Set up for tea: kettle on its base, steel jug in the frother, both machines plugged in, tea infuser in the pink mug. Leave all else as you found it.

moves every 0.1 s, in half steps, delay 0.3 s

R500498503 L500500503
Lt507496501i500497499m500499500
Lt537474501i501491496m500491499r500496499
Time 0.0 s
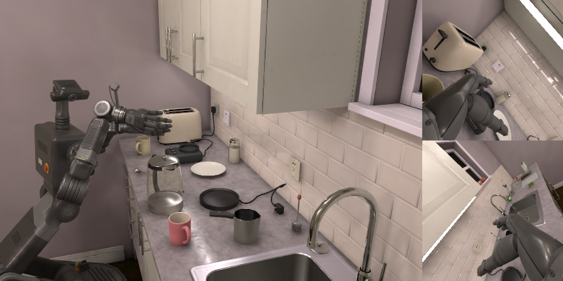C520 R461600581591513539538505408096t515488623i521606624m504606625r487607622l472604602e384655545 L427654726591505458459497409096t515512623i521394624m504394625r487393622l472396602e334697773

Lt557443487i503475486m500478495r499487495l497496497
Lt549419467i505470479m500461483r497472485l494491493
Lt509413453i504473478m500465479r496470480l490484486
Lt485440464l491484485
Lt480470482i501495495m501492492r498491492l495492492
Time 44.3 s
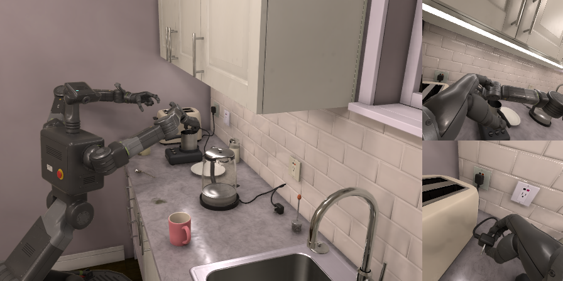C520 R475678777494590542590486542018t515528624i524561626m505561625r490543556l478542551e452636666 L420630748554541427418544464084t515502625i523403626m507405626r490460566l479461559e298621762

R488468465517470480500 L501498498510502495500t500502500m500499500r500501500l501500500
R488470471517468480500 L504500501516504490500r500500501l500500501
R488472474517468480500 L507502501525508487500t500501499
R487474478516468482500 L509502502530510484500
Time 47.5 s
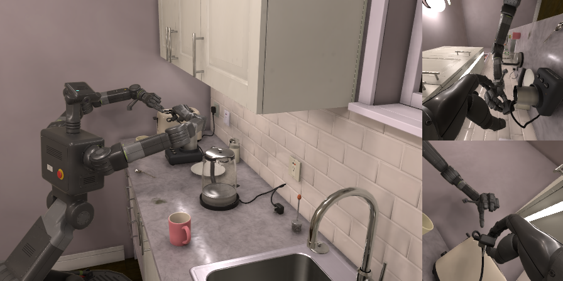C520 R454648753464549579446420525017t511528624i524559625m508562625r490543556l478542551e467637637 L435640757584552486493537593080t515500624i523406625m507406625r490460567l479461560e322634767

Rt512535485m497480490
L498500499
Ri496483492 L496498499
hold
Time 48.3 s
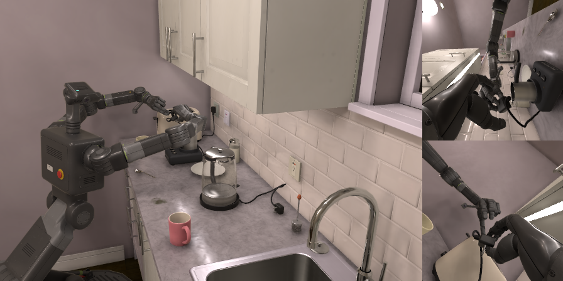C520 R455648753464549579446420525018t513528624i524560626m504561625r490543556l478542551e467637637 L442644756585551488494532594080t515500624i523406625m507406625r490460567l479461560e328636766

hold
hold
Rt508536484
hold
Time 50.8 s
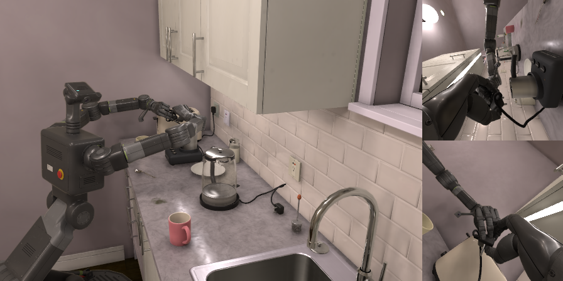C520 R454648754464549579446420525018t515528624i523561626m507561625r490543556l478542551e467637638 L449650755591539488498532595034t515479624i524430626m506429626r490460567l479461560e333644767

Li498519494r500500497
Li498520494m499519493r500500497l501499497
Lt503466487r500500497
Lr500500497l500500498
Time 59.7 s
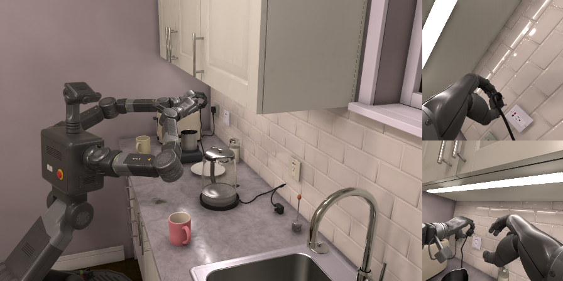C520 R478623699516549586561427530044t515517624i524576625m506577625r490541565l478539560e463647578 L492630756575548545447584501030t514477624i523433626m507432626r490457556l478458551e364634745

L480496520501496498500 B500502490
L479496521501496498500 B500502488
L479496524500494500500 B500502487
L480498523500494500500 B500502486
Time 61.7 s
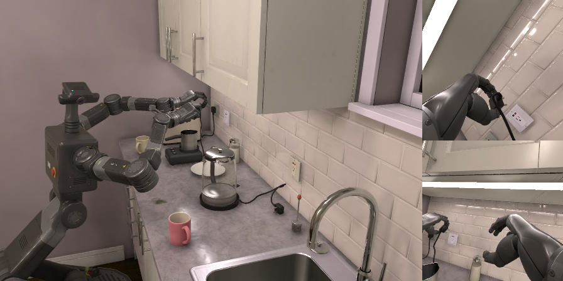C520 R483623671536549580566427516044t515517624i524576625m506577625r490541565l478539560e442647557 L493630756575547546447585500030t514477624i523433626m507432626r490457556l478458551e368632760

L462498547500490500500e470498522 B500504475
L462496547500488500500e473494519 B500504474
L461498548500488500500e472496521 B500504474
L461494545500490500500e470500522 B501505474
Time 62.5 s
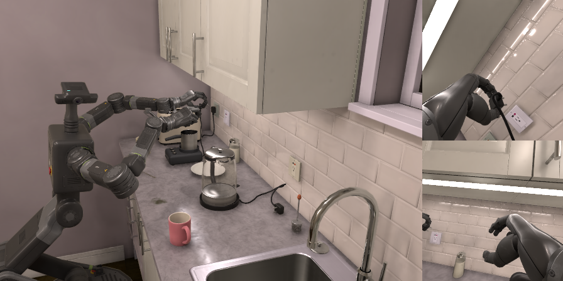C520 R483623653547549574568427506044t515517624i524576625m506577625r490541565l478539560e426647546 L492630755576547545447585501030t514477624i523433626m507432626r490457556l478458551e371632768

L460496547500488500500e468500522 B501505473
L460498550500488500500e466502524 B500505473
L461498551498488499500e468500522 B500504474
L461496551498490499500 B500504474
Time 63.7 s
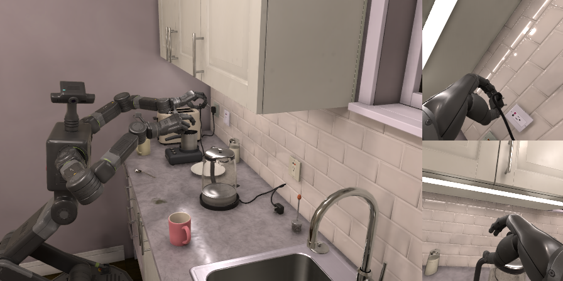C520 R478623626562549561567427491044t515517624i524576625m506577625r490541565l478539560e398647534 L492630756575547546447585500030t514477624i523433626m507432626r490457556l478458551e377634779

L465498544500490500500 B500504477
L465496541500490500500 B501504478
L468498541500490500500 B500504478
L469498539500490500500 B500504479
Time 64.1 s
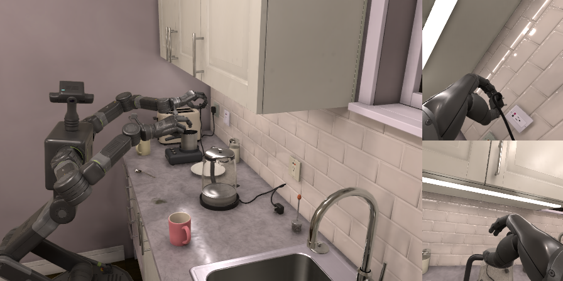C520 R475623617566549557567427486044t515517624i524576625m506577625r490541565l478539560e389647532 L492630756575547546447585501030t514477624i523433626m507432626r490457556l478458551e379634782

L470498538500492500500 B500503480
L469496536498492499500e474502515 B501503481
L471498536498492499500e474502515 B500503481
L473496532500492500500e475500513 B500503481
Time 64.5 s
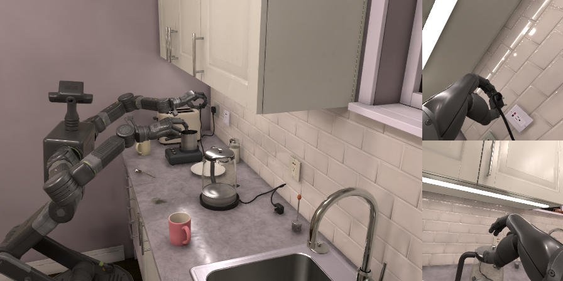C520 R473623611569549553566427482044t515517624i524576625m506577625r490541565l478539560e381647530 L492630756575547546447585500030t514477624i523433626m507432626r490457556l478458551e381636785

L474496533500492500500 B500503482
L474498530500492500500 B501503483
L477498530500492500500 B500503485
L478496529500494500500 B500502486
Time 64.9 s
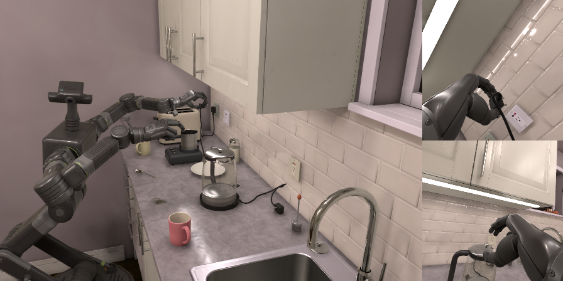C520 R469623604572549548564427478044t515517624i524576625m506577625r490541565l478539560e374647529 L492630756576547546447585500030t514477624i523433626m507432626r490457556l478458551e383637787

L478496526500494500500 B500502486
L479496524500494500500 B500502486
L482498521500494500500 B500502488
R497498500 L483498520 B500502489
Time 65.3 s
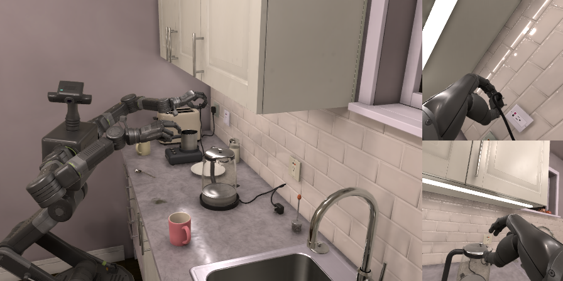C520 R467623600574549545563427475044t515517624i524576625m506577625r490541565l478539560e368647529 L492630756575547546447585500030t514477624i523433626m507432626r490457556l478458551e385638788

L484498518500496500500 B500502490
L487498518500496500500 B500502491
L487496515 B500501492
L488496514498496499500 B501501493
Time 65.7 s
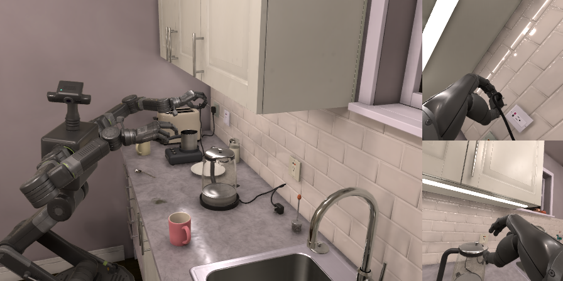C520 R464623596576549543562427473044t515517624i524576625m506577625r490541565l478539560e363647528 L492630756575547546447585500030t514477624i523433626m507432626r490457556l478458551e386639789

L489496509 B500501494
L493498508 B500501496
L495498506 B500500497
L493496505 B500500497
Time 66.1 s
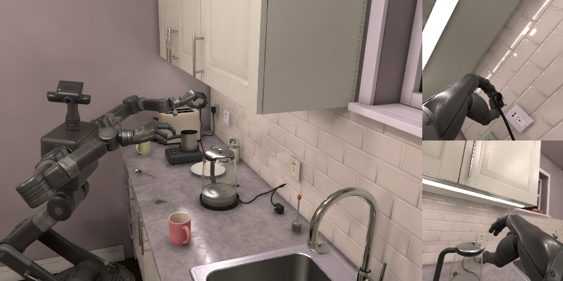C520 R463623594577549541562427472044t515517624i524576625m506577625r490541565l478539560e359647528 L492630756575547546447585500030t514477624i523433626m507432626r490457556l478458551e387641790

L496498502500498500500
hold
hold
hold
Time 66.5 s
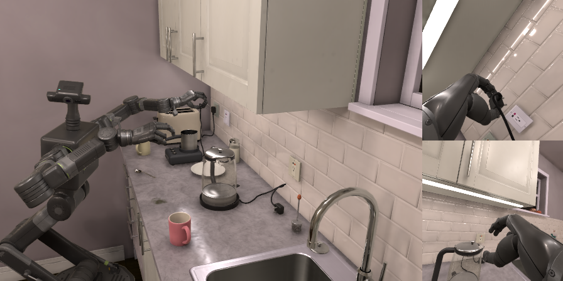C520 R462623592577549540562427471044t515517624i524576625m506577625r490541565l478539560e358647528 L492630756576547545447585500030t514477624i523433626m507432626r490457556l478458551e388641790

R497496500 L497496500
Re503506500 L497494500e500506500
R497494500e507514501 Le504516501
Re513522500 L497496500e506524500
Re514524502 Le508526499
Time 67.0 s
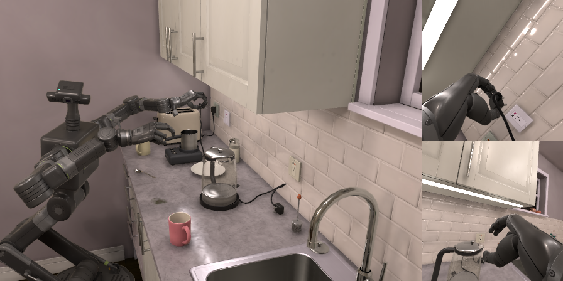C520 R462623592577549540562427471044t515517624i524576625m506577625r490541565l478539560e358647528 L492630756575547546447585500030t514477624i523433626m507432626r490457556l478458551e388641790

Re517530502 Le510532498
Re520532501 Le513534498
R497498500e521532503 Le513534498
R497496500e520528501 L498494499e513530498
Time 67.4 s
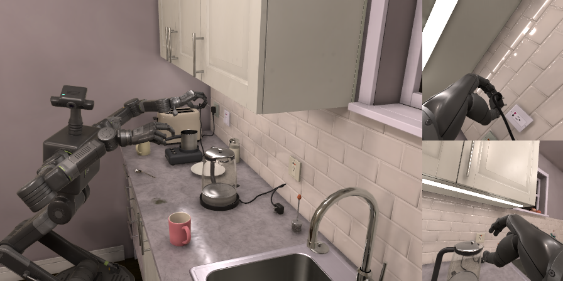C520 R462623592577549540562427471044t515517624i524576625m506577625r490541565l478539560e360651528 L492630756575548546447585500030t514477624i523433626m507432626r490457556l478458551e389645790

Re517524502 L498498499e513526498
R497498500 L497498500e507518498
hold
L497498500
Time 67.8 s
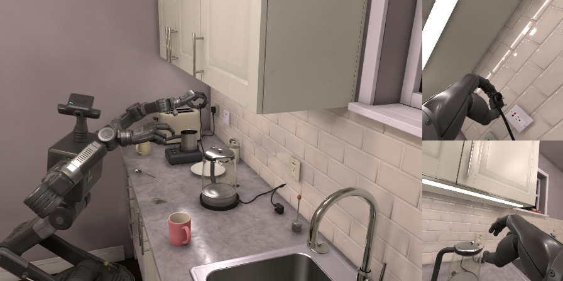C520 R462623592577549540562427471044t515517624i524576625m506577625r490541565l478539560e364657529 L492630756575548546447585500030t514477624i523433626m507432626r490457556l478458551e391652790

hold
hold
hold
hold
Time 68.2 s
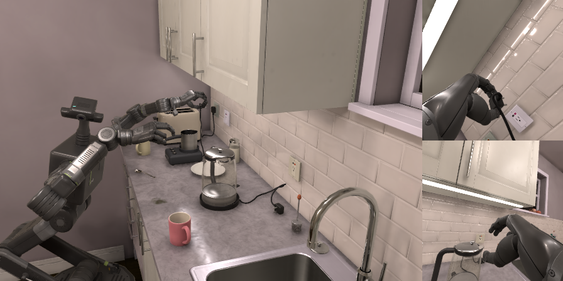C520 R462622592577549540561427471044t515517624i524576625m506577625r490541565l478539560e366659529 L492630756575547546447585500030t514477624i523433626m507432626r490457556l478458551e392654790

hold
Le493484499
Le486472498
Le484468497
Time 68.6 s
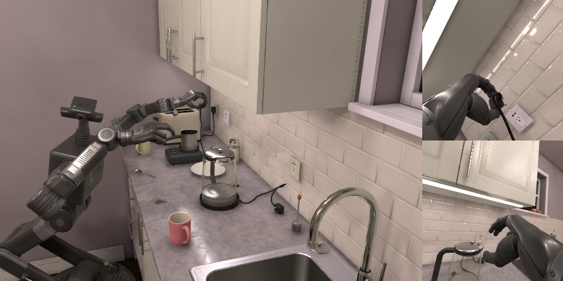C520 R462623592577549540562427471044t515517624i524576625m506577625r490541565l478539560e366659529 L492630756575547546447585500030t514477624i523433626m507432626r490457556l478458551e392654790

Le485470495
Le484468494
Le481466494
Le482466493
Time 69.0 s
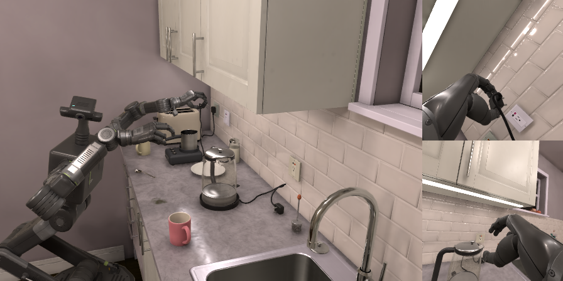C520 R462623592577549540562427471044t515517624i524576625m506577625r490541565l478539560e366659529 L492630756575547546447585500030t514477624i523433626m507432626r490457556l478458551e390650789

Le481462491
Le484466491
hold
hold
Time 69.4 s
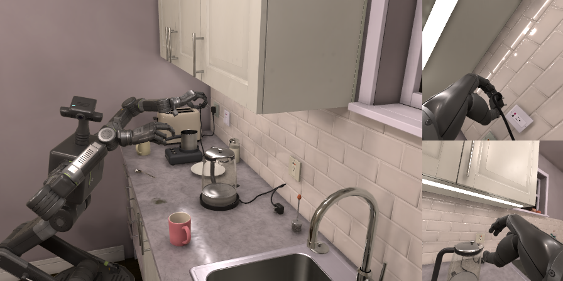C520 R462623592577549540562427471044t515517624i524576625m506577625r490541565l478539560e366659529 L492630756575547546447585500030t514477624i523433626m507432626r490457556l478458551e386643788

hold
hold
hold
L502498504494496498500
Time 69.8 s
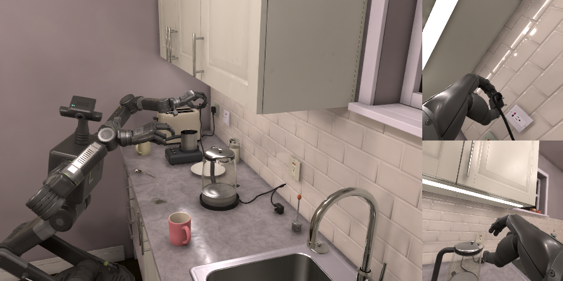C520 R462623592577549540562427471044t515517624i524576625m506577625r490541565l478539560e366659529 L492630756575547546447585500030t514477624i523433626m507432626r490457556l478458551e384639787

L508502509487494497500
L518506516480488496500e528510492
L523508522473484495500e533516492
L526510525467482493500e540520490
L525508527465482491500e536520492
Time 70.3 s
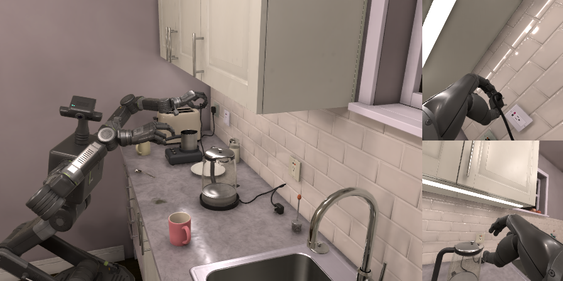C520 R462623592577549540562427471044t515517624i524576625m506577625r490541565l478539560e366659529 L493630757575548545448585495030t514477624i523433626m507432626r490457556l478458551e385639787

L522508524465482491500e535512488
L519508521465480491500
L516508519467480490500
L513506516468480488500
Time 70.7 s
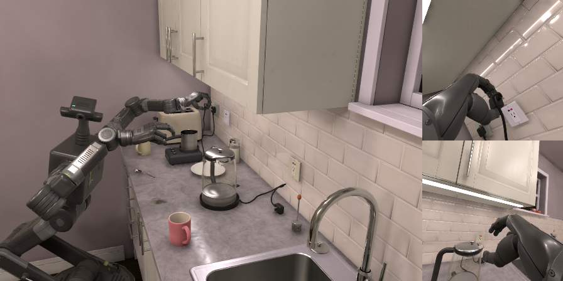C520 R462623592577549540562427471044t515517624i524576625m506577625r490541565l478539560e366659529 L498633761572555543453584472030t514477624i523433626m507432626r490457556l478458551e393643785

L507504514468480488500
L504504511466480487500
L501502508468480485500
L498502506469480484500
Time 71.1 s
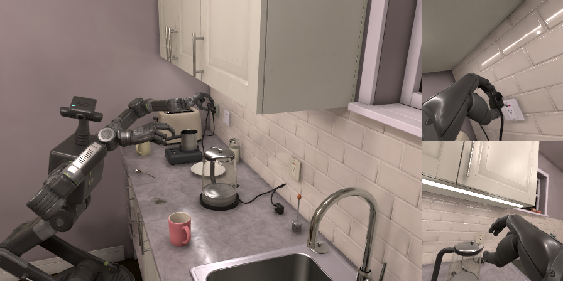C520 R462623592577549540562427471044t515517624i524576625m506577625r490541565l478539560e366659529 L502635765570560539464577447030t513477624i523433626m507432626r490457556l478458551e398643782

L495502506469480484500e515494486
L495506506469480484500e515494486
L498508509469480484500
L501516511468480485500
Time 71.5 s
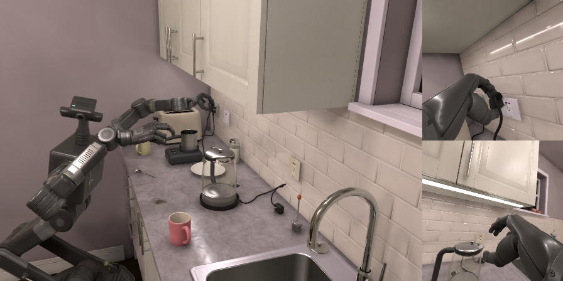C520 R462623592577549540562427471044t515517624i524576625m506577625r490541565l478539560e366659529 L503636767571561535477567429030t513477624i523433626m507432626r490457556l478458551e402643779

L504522514468480485500
L506526518468480485500
L506528521468480485500
L509532523468480485500
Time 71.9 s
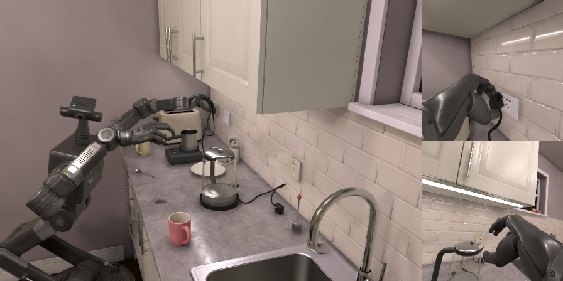C520 R462623592577549540562427471044t515517624i524576625m506577625r490541565l478539560e366659529 L503638768573560531496549413030t513477624i523433626m507432626r490457556l478458551e405643777

L512538523468480485500
L513540525468480485500e512514495
L513540525469482487500e512512495
L513538525471482488500
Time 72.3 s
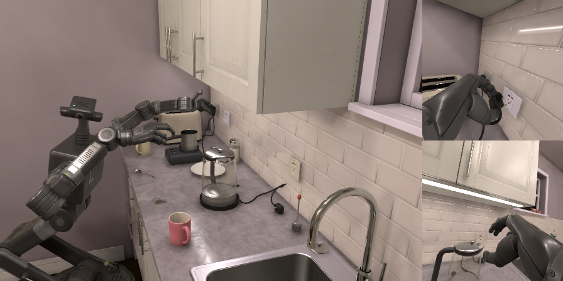C520 R462623592577549540562427471044t515517624i524576625m506577625r490541565l478539560e366659529 L505645772575560528513528405030t513477624i523433626m507432626r490457556l478458551e408646776

L519534524475484489500
L523526522479488490500
L527514518487492494500
L524504512
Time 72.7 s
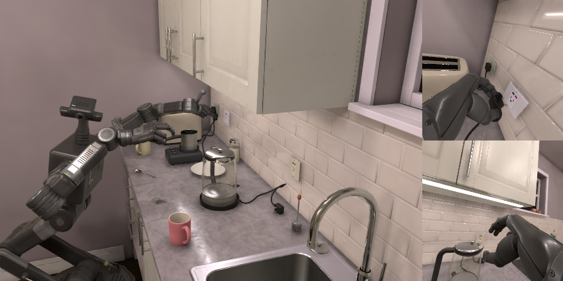C520 R462623592577549540562427471044t515517624i524576625m506577625r490541565l478539560e365659529 L508652776577558525525508404030t513477624i523433626m507432626r490457556l478458551e411649775

hold
L502496501
L497496500
hold
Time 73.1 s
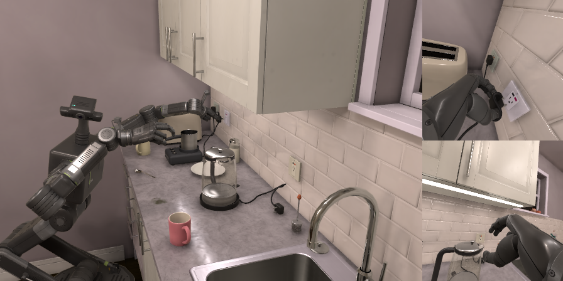C520 R462623592577549540562427471044t515517624i524576625m506577625r490541565l478539560e365659529 L513657781578558524533495406030t513477624i523433626m507432626r490457556l478458551e414651772

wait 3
L498496496
L500496494
hold
hold
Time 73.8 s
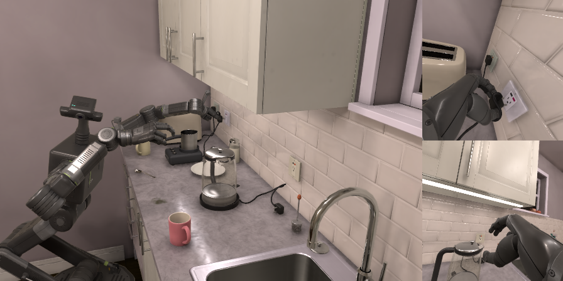C520 R462623592577549540562427471044t515517624i524576625m506577625r490541565l478539560e365659529 L514657781578558524533495406030t513477624i523433626m507432626r490457556l478458551e415651772

L497498500
hold
L500498503
L508496507503500500500
R497498500 L516494509
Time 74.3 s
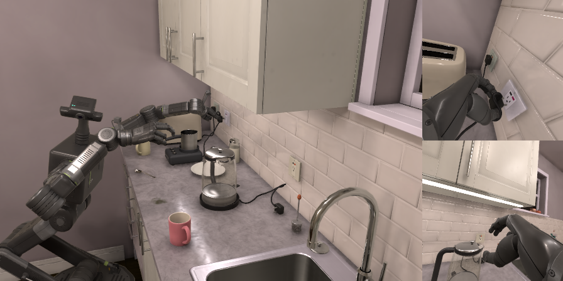C520 R462623592577549540562427471044t515517624i524576625m506577625r490541565l478539560e365659529 L514657780578558524533495406030t513477624i523433626m507432626r490457556l478458551e415651771

L518496507
L516496506501500498500
L513496506
L513496506
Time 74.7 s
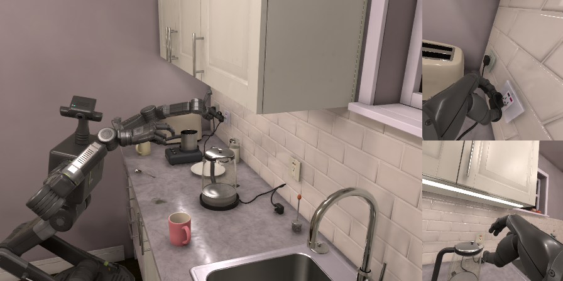C520 R462623592577549540562427471044t515517624i524576625m506577625r490541565l478539560e365659529 L516657781578557525533496406030t513477624i523433626m507432626r490457556l478458551e416651770

hold
hold
hold
hold
